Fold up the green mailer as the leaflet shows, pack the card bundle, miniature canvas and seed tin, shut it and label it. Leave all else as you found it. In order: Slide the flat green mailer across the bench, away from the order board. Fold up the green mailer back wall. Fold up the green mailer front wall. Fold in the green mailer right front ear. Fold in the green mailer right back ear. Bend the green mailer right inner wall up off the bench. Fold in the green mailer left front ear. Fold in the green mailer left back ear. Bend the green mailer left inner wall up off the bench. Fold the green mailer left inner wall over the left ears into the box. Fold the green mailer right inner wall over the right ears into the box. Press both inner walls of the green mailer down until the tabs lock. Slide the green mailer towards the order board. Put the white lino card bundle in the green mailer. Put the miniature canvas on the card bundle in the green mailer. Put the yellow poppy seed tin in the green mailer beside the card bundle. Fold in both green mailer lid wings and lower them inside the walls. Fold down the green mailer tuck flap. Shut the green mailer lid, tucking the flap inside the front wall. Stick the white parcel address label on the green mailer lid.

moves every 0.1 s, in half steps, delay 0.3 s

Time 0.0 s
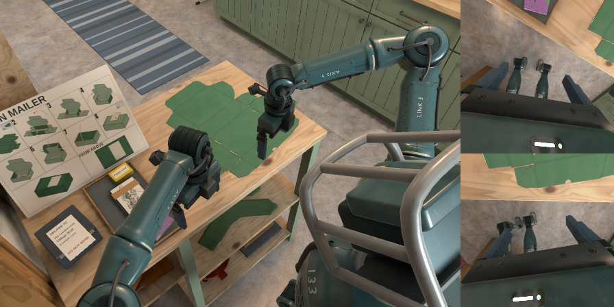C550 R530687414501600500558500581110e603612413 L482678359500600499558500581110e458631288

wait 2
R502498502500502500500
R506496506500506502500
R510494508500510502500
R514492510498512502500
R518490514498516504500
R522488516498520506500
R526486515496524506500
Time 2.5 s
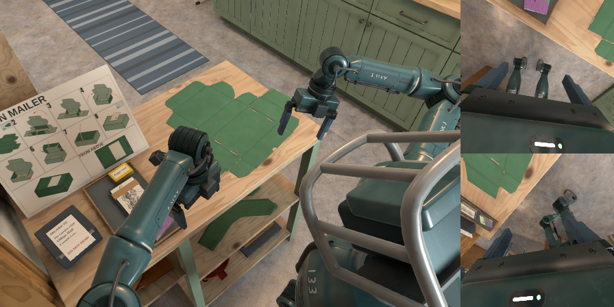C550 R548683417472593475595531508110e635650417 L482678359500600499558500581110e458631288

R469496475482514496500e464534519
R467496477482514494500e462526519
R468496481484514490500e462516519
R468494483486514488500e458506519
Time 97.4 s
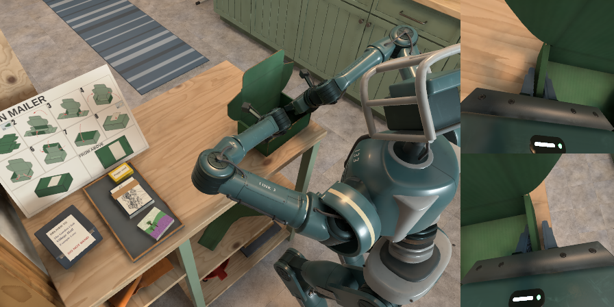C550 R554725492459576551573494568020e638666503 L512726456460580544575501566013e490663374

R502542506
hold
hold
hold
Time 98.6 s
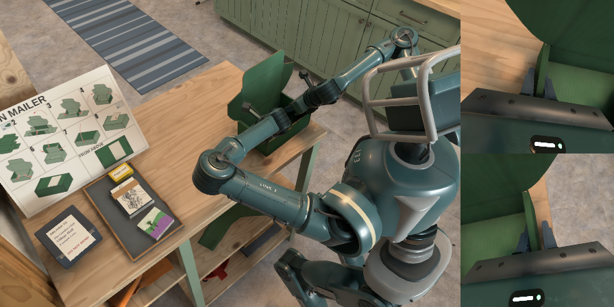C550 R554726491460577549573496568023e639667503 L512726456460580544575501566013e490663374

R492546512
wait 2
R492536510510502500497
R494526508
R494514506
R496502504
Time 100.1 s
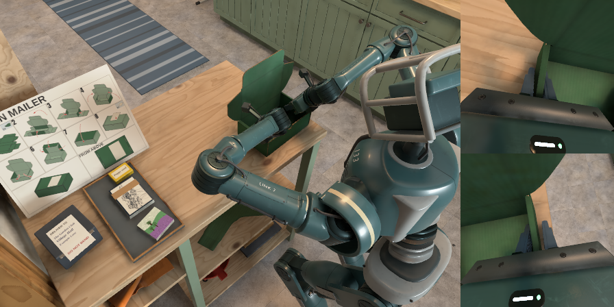C550 R554724491460576551573493568020e638666503 L512726456460581544575501566013e490663374

R500510502
R500518502
R498528502500500500500e492506500
R496536504
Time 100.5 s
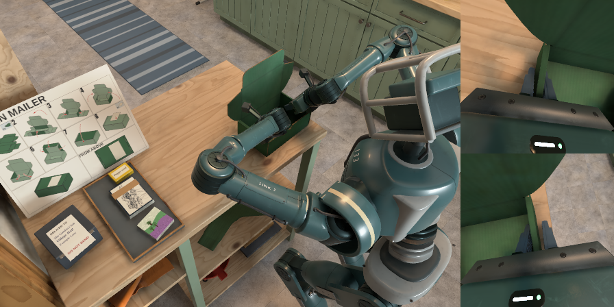C550 R554724492460575552574493567020e638666503 L512726456460581544575501566013e490663374

R496546506
R496552508
R496552510 L498516500
hold
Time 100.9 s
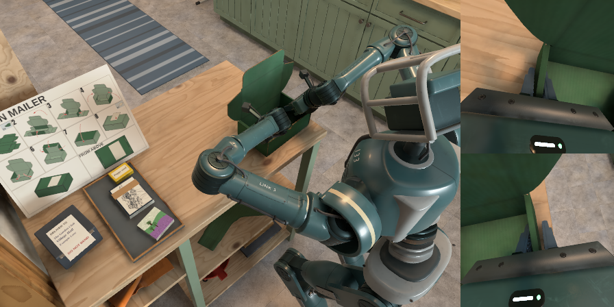C550 R554725492459575552574494567020e638666503 L512726456460580544575501566013e490663374

hold
hold
R494530510508502504496 L498514502500500504503
R496516508506502506500 L500512502
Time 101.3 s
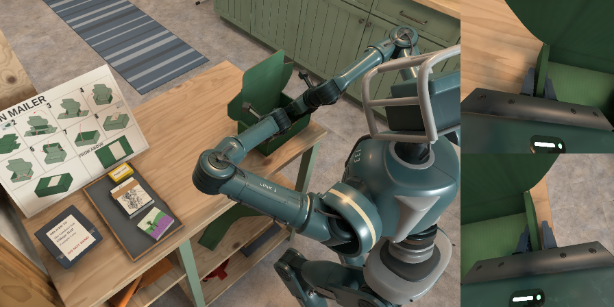C550 R554726491460577549573495568020e638666503 L512726456460580544575501566013e490663374

R494504504 L500506502
R496494502 L500500502
R494492502 L500496502
R496492502506502504500 L500496502
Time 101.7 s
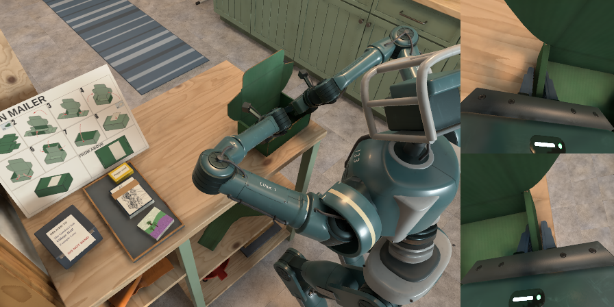C550 R554726491459578547573497568016e639666503 L512726456460580544575501566016e490663374

hold
R500498500
hold
hold
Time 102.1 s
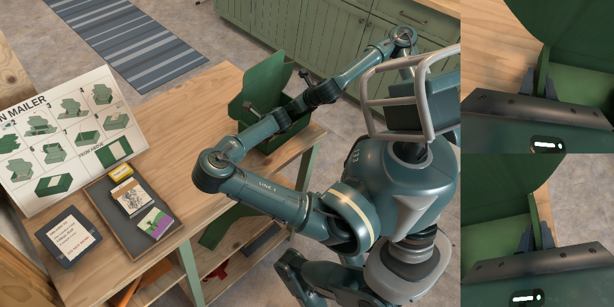C550 R553724491459576550574496568016e638666503 L512726457459580544575502566016e491663374

hold
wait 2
L500500498
hold
hold
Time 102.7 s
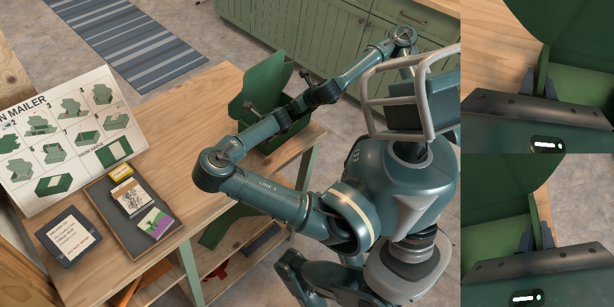C550 R553724491458575551574496567016e638666503 L512725457459580544575502566016e491663374

hold
R498494506500500502500 L500502500492500492500
R496488512498500502500 L502504500484500484500
R492482514 L502506500478500480500
R488480514 L504508498478500480500
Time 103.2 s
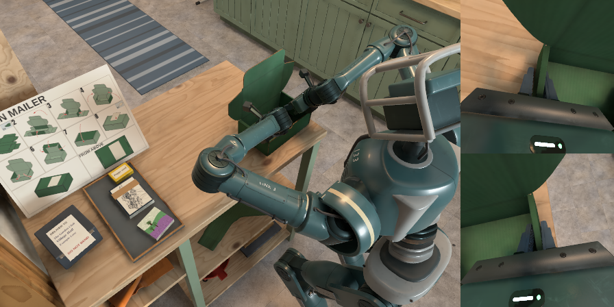C550 R553724491458575550574496567016e638666503 L512725456459580544575502566016e491662374

R486482514 L502512496482498482500e504500510
R488486514 L500516498486498486500
R490490512 L498520500490500492500
R492494510 L498524500
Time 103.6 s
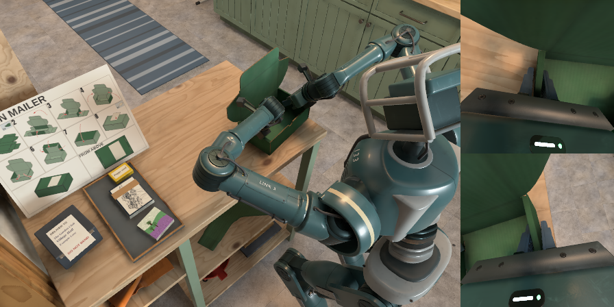C550 R551720494457576550574497567016e639665502 L513726456471590531575501566016e491663375

R496498506 L498526498
R496500506 L496532498
R494502510
R492502512
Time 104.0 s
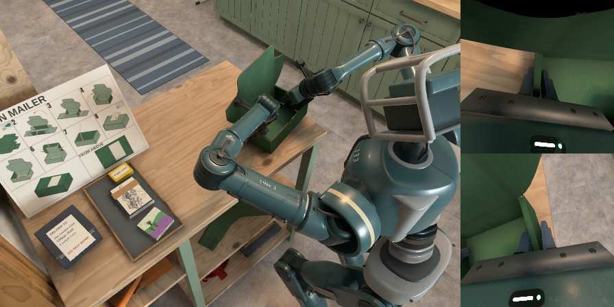C550 R549718496457576549573497568016e639664502 L513729456476593527575500566016e491663377

R490502514
R490502512
hold
R500504502
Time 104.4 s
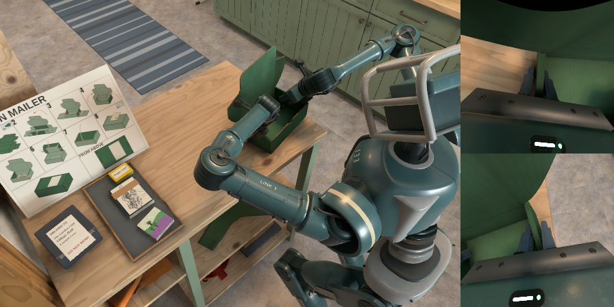C550 R548718497457575550573497568016e638664502 L513729457475593527575500566016e491664377

R516506486
R533508465
R547508451e518490500
R553510443e514488498
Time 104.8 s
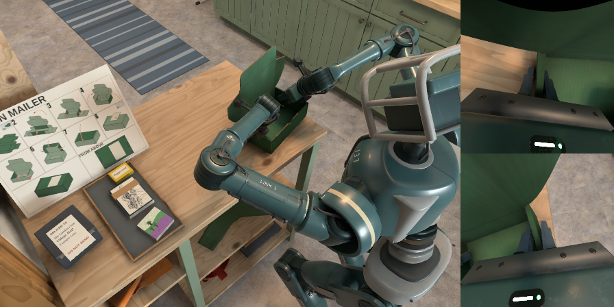C550 R548718497457575550574497568016e638665502 L513729457475593527575501567016e491664377

R547510449
R537510459
R525506471
R518504482
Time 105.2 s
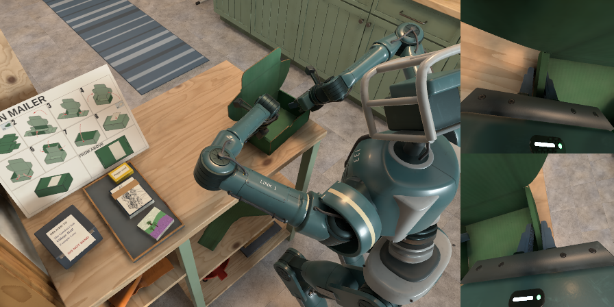C550 R558720487457575550574497568016e641663502 L513729456475593527575501566016e491664377

R512502488
R508502490
R504502494 L496530500
R500502500
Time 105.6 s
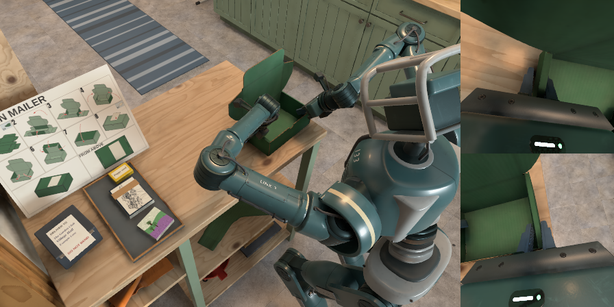C550 R563720481457575550574497567016e642663502 L513729456475593527575501566016e491664377

R492504510
R484506518
R484506518500500500500
R490504512
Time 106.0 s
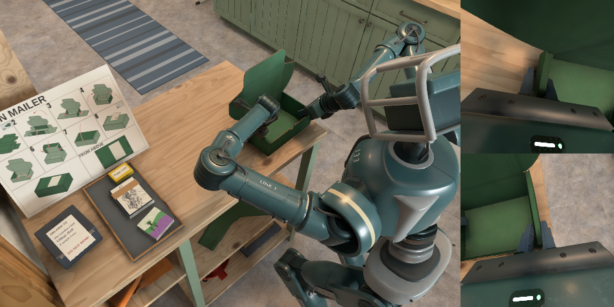C550 R564720480457575550574497567016e641662502 L513729456475593527575501566016e491664377

hold
hold
hold
R473496531
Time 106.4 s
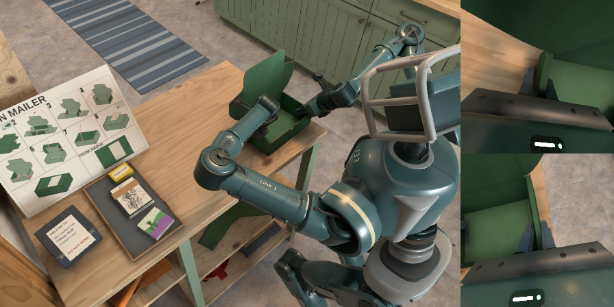C550 R562721483457575550574497568016e642663502 L513729456475593527575501566016e491664377

R447492557
R436490569
R441492563
R457494547500500500497e486494496
R473498529e490496498
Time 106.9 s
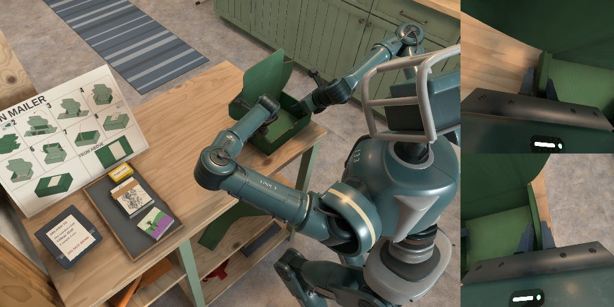C550 R557720488457575550574497567016e641664502 L513729456475593527575501567016e491664377

R482500516e492498498
R488502512
R492502508
hold
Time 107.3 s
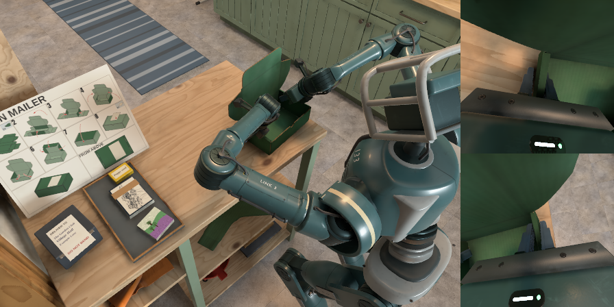C550 R548718497457576549574497568014e638664502 L513729457475593527575500567016e491664377

R498502504502500500503
hold
R498504502
hold
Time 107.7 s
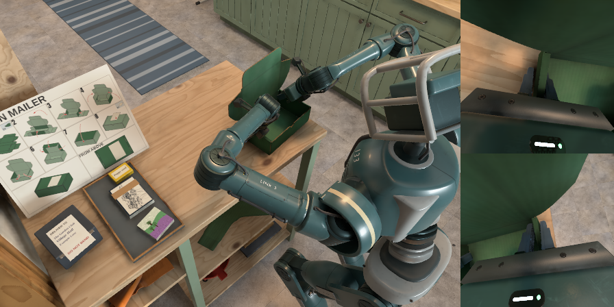C550 R547718499457576549574498568014e638664502 L513729457475593527574500567016e491664377

hold
hold
R500514496496492498504
R502524490492486496511
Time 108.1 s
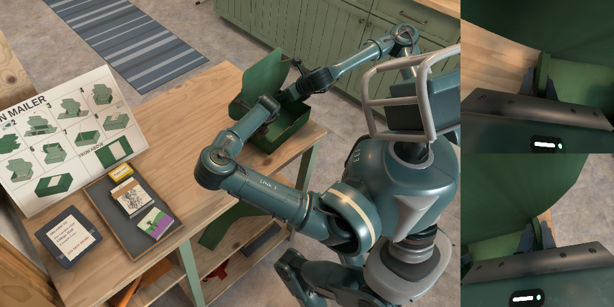C550 R547718499457575550574497568017e638664502 L513729457475593527574501567016e491664377

R510534480492488492500
R515536474494494492500
R512526478496498494500
R506512490498500498488
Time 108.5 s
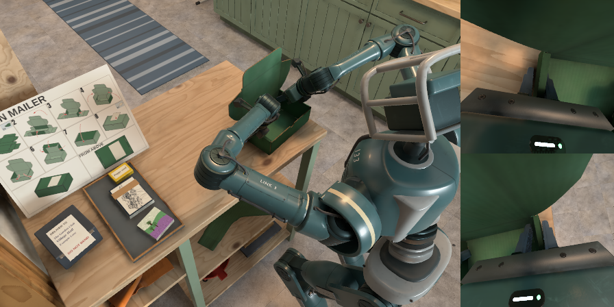C550 R547720498455577546570498571026e639665503 L513729457475593527574501567016e491664377

R504504500498500500500
R504500506496500502483
R502498504
R498496500498498502495
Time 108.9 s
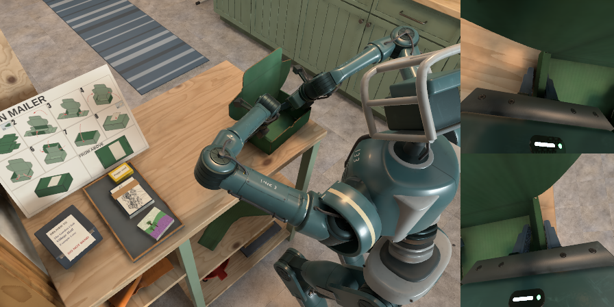C550 R550725494457580543568498573024e639667503 L513729457475593527574501567016e491664377

R498494500498498500495
hold
hold
hold
